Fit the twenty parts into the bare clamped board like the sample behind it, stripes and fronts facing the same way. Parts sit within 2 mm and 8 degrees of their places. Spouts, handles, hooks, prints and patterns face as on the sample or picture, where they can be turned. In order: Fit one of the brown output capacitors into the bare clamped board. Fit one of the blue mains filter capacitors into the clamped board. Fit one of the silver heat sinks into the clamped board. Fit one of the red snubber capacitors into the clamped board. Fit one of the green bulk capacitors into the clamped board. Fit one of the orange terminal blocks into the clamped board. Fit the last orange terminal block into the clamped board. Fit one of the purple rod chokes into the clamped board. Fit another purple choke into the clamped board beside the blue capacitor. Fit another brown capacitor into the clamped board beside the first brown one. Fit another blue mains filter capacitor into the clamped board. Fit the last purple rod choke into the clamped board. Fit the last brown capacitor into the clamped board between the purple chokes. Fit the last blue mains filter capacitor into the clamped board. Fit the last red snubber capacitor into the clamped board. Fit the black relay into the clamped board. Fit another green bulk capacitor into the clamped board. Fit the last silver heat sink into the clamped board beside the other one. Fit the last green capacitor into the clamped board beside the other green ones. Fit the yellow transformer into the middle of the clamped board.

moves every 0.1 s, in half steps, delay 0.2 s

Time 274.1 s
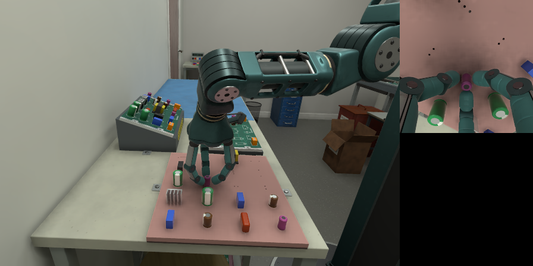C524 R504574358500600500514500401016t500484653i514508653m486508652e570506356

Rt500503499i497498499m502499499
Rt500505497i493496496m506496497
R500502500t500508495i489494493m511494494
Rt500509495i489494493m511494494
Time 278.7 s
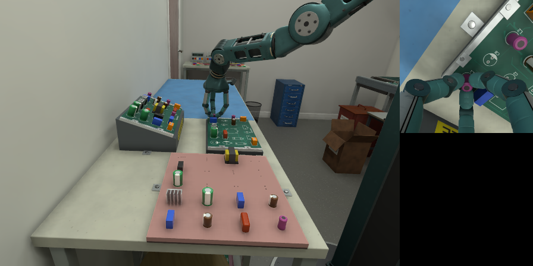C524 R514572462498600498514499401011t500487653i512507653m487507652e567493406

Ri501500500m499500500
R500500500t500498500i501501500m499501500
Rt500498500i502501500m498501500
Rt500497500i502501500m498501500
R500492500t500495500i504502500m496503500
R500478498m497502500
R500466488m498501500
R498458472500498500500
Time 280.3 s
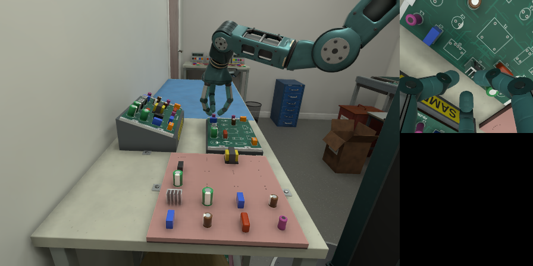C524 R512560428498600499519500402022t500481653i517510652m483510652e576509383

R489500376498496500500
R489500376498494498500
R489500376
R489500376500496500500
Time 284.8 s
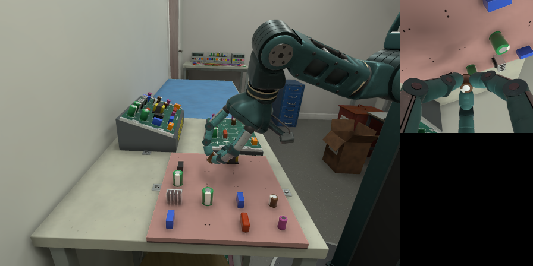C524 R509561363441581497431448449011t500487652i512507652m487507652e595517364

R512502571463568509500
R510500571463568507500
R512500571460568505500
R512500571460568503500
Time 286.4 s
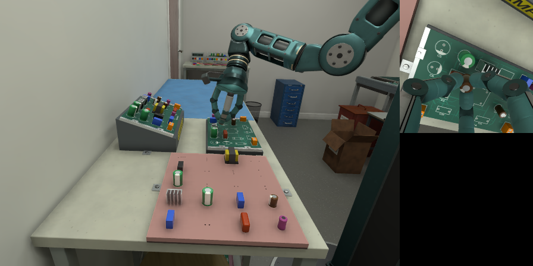C524 R518561424489599507524496597011t500487652i511507652m487507652e580507395

R511500567490576489500i491494495m510493494
R511502567495576495500m510493495
R510506561500570498500m510493495
R509512553502562500500m510493495
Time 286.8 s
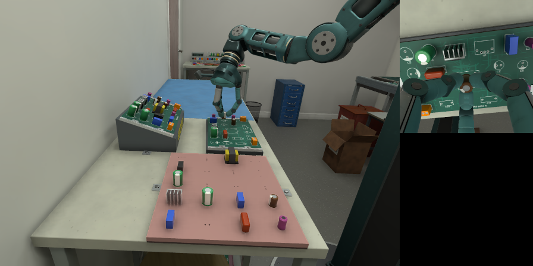C524 R521561436501600500568500573011t500487652i512507652m487507652e579503402

R508522543502550502500m510493494
R506532531502536502500m510492494
R502534518502522500500m510492494
R501530508m510492494
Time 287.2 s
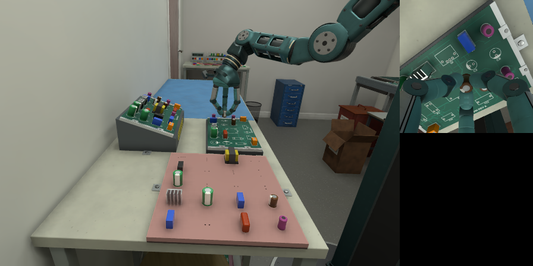C524 R522565447501600500593500538011t500487652i512507652m487507652e582504405

R500520502m510492494
Rm510492494
Rm510492494
Rm510492494
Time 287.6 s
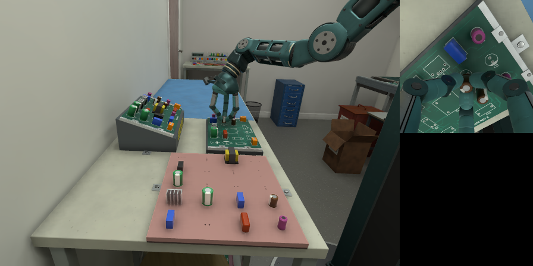C524 R523570449501600500595499531011t500487652i512507652m487507652e582503405

Rm510492494
Rm510492494
R500500500498502500500m510492494
R498504500496502501500m510492494
R498508502m510492494
R500510500m510492494
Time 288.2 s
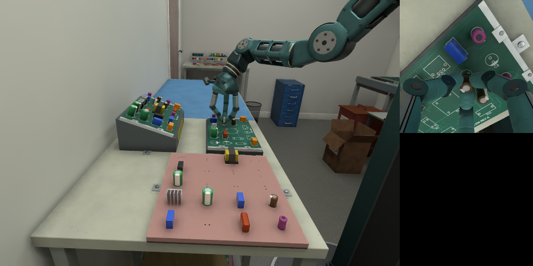C524 R523570449501600499595500531011t500487652i512507652m487507652e581503406

R502508500m510492494
R502506500m510492494
R500504500m510492494
Rm510492494
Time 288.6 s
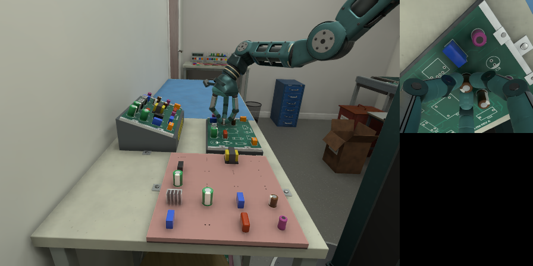C524 R523572449501600498595500531011t500487652i512507652m487507652e581503406

Rm509492494
Rm509492494
R500502500t500504498i495497497m505496497
Rt500499500i500500501m500500501
Ri501500500m499500500
Rt500498500i501501500m499501500
Rt500498500i502501500m498501500
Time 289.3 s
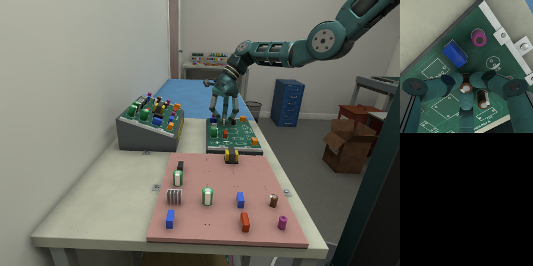C524 R523572449501600498595500531013t500486652i512507652m486508652e581502406

R500500500t500497500i503501500m498501500
Rm498501500
Rt500498500i502501500
Ri502501500
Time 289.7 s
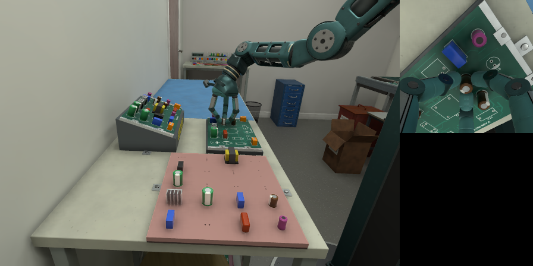C524 R523572449501600498595500531019t500482652i515509652m484509652e581502406

Rt500499500
hold
R500498500
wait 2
R500492498
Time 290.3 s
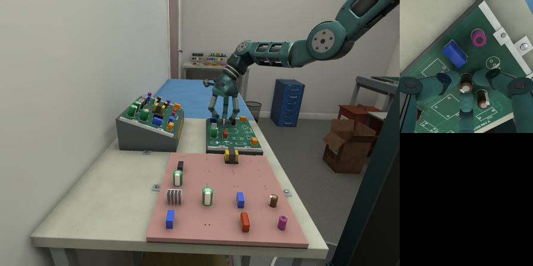C524 R523572449501600499595500531021t500481652i517510652m483510652e581502406

R500480498
R500466488
R500454472500498500500
R499452450
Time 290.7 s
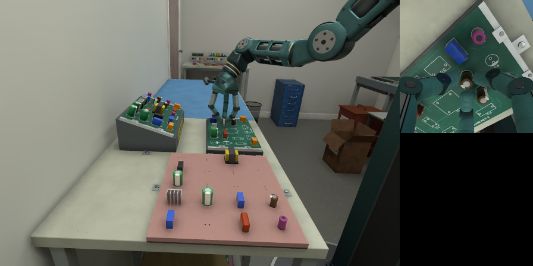C524 R523569449501600499595500531022t500481652i517510652m483510652e582503406

R498460426500496500500
R499474403500494500500
R498488385500494500500
R497498375500494500500
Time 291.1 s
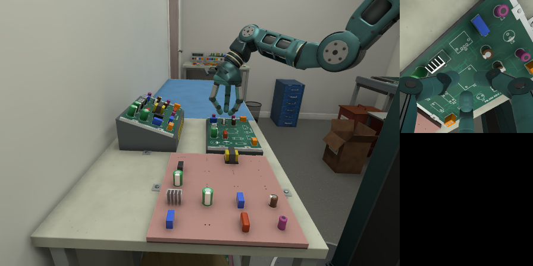C524 R522560436500600499594500533022t500481652i517510652m483510652e585508398

R497500373500494500500
R497500375500494500500
R497500375498494500500
R497500375498494500500
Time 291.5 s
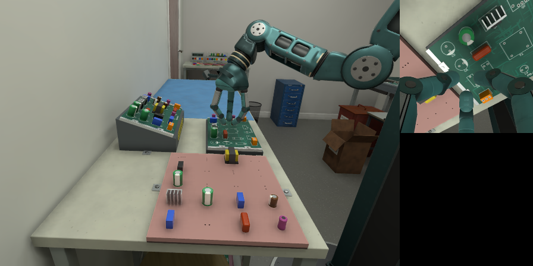C524 R522559405500600500592500538022t500481652i517510652m483510652e593516379

R497502375500494500500
R497502375500494500500
R497500375498494500500
R498504379498494500500
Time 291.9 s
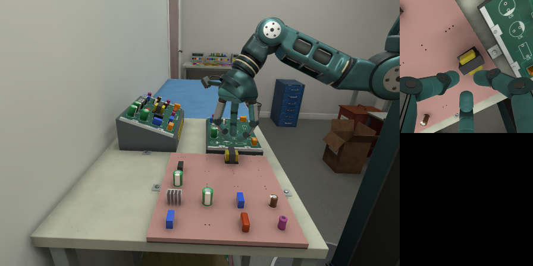C524 R521559381500600501591500542022t500481652i517510652m483510652e598518372

R496514385500494500500
R497528404500494500500
R498542426
R499550448498498500500
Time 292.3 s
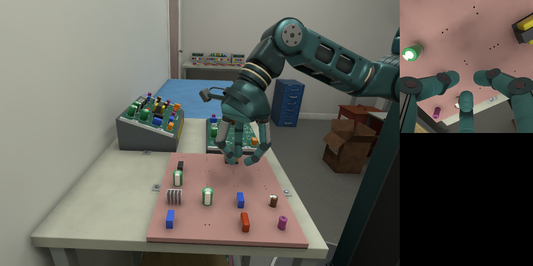C524 R520562352501600501589499546022t500481652i517510652m483510652e600518366

R500550472
R500542488
R501532496
R500518500
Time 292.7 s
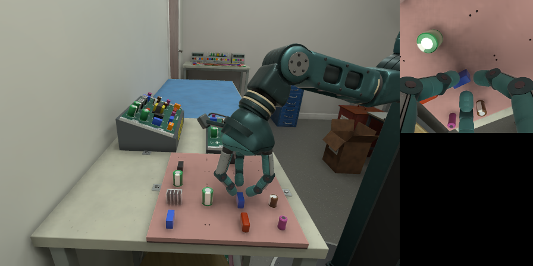C524 R520573345501600501588499547022t500481652i517510652m483510652e600518364

R500508500
hold
hold
hold
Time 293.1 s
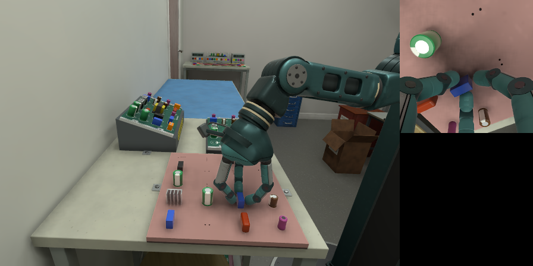C524 R520575344500600500588500547022t500481652i517510652m483510652e601518364

Rt500504500i496498500m504498500
hold
Rt500504500i496498500m504498500
Rt500504500i496497500m504497500
Rt500499500i496498500m501500500
Rt500499500i496497500
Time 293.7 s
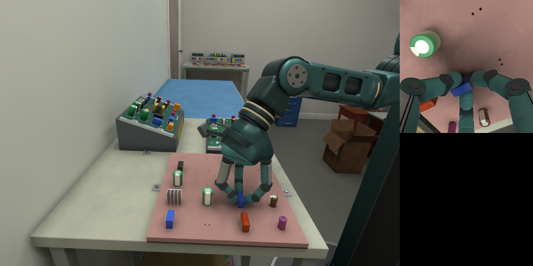C524 R520575344500600500588500547015t500484652i513508652m486508653e601518364

Rt500503499i497498498m504498498
R500500500t500507498i494496496m509495496
Rt500508497i493496495m510495495
hold
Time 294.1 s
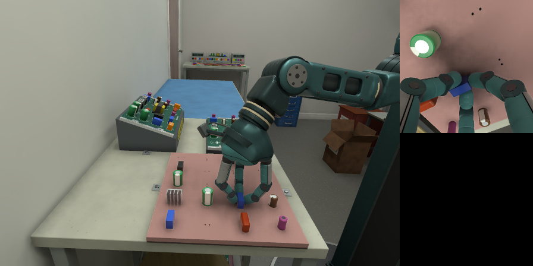C524 R520575345500600500588500547011t500485653i510506652m487508653e601518364

R500492500
R500480502i495497497
R502468512
R508460531
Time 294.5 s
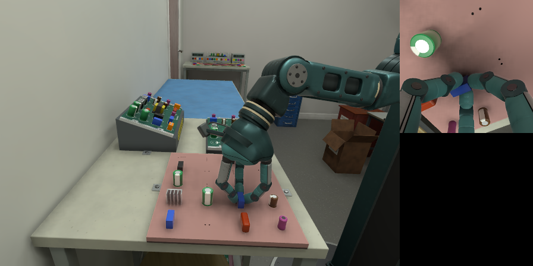C524 R520574345500600500588499547009t500486652i509505651m488507652e601518364

R516460560498500500500
R524470588
R526482603t500507497i493496497m510495495
R529492609t500508496i492496496m511494494
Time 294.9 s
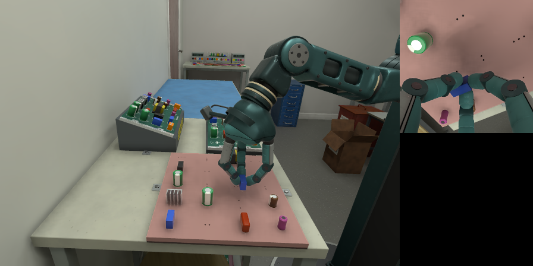C524 R523566354500600499588501547010t500486652i510506651m488507652e604519367

R529498611500500498500t500509495i492495495m512494493
R529502611498500498500
R527502611t500509496m512494494
R530500613i492496496m512494494
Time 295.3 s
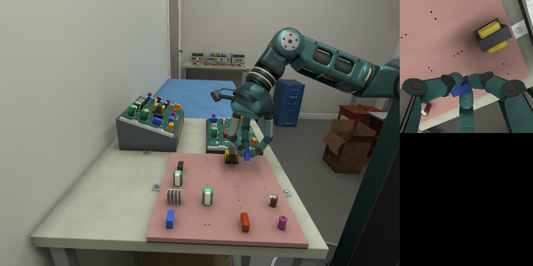C524 R529564375500600498588501547009t500486652i509505652m488507652e607519369

R530500613500500500500
R527502609
R526506597500500498500
R522508584
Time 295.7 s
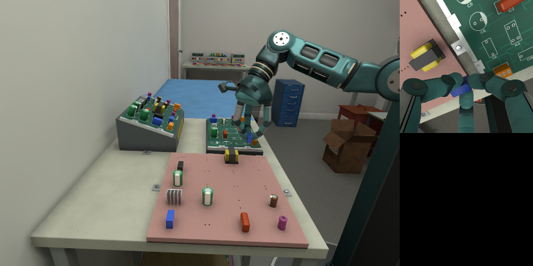C524 R535564400500600497588502547009t500486652i509505651m488507652e605519374

R517514566500500498500
R513522549
R508524529
R504522512
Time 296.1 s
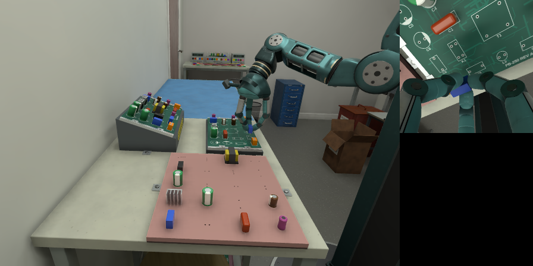C524 R540566419500600496588502547009t500486652i509505651m488507652e600517382

R500516502
R500508498i492496496m512494494
Ri493496496m512494493
Rm512495493
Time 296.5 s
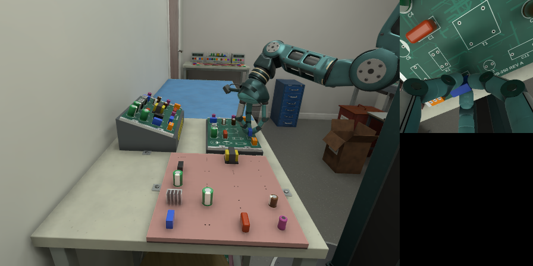C524 R541571423501600496588502547009t500486652i509505651m488507652e600517384

Rm512495493
Rm512495493
R502500500499496504500i493497496m512495494
R502504500t500509495i493497496m512495494
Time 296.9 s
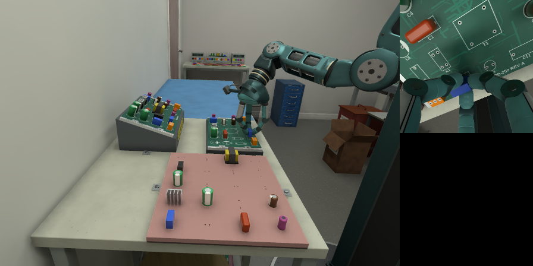C524 R541571423501600496588501547009t500486652i509505651m488507652e600517384

R502508502i493497496m512495494
R500508500m512495494
R498508500m512495494
R500508500i493497497m512495494
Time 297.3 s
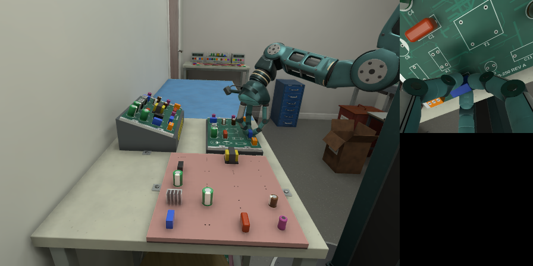C524 R541572423499600495587503549009t500486652i509505651m488507652e600517384

Ri493497497m513495494
Ri493497497m513495494
Ri493497497m513495494
R500502500i493497497m513495494
